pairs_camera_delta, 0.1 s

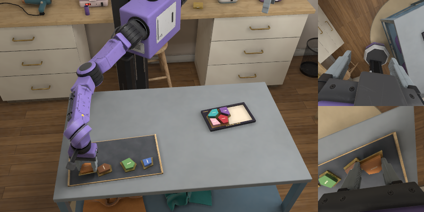R -273 232 1205, 0 70 72, -100 -5 4, 48. L 523 -480 1505, 0 70 71, -51 62 -60, 94. Base. Camera 1078, 0 -70 -71

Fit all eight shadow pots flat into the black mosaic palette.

R: position x=+56 y=-24 z=+13 rotation rx=+0.2 ry=+0.1 rz=+0.0 grip=-8 | L: position x=+0 y=+0 z=+0 rotation rx=+0.0 ry=-0.1 rz=+0.1 | base forward=+0 left=+0 turn_left=+0.0
